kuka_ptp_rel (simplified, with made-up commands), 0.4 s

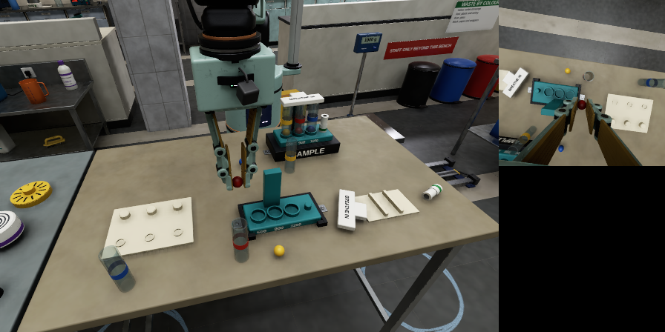R joints 15 37 92 -1 50 -14, 825 -216 1028, 1 -1 -100, 0 -100 1, 22. Torso joints 112. Base. Camera 1230 -269 1369, -77 15 -61, 21 98 -2

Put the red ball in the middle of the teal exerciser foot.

PTP_REL {A1 -4.79, A2 -0.63, A3 3.58, A4 0.01, A5 -2.95, A6 4.79}
GRIP(20.1)
